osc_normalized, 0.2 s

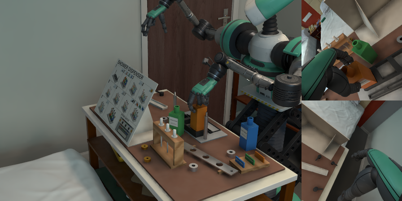R 384 -450 1180, 0 0 -100, 100 0 0, 96, tips 15 -12 123, 23 106 124, 6 106 125, -10 40 66, -21 39 60. L 430 27 959, -1 1 -100, -100 0 1, 44, tips 15 -17 124, 24 -75 125, 7 -75 125, -10 -43 56, -22 -42 51. Base. Camera 1270 1227 1627, -42 -82 -40, -89 46 -1

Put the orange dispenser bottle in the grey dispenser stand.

[0.000, 0.000, 0.000, 0.000, 0.000, 0.000, -1.00, 0.000, 0.000, 0.000, 0.000, 0.000, 0.000, 0.000, 0.000, 0.000, 0.000, 0.000, 0.000, 0.000, 0.000, 0.000, 0.002, -0.001, -0.025, 0.000, 0.000, 0.000, 0.40, 0.000, 0.000, 0.000, 0.000, 0.000, 0.000, 0.000, 0.000, 0.000, 0.000, 0.000, 0.000, 0.000, 0.000, 0.000, 0.000, 0.000, 0.000]
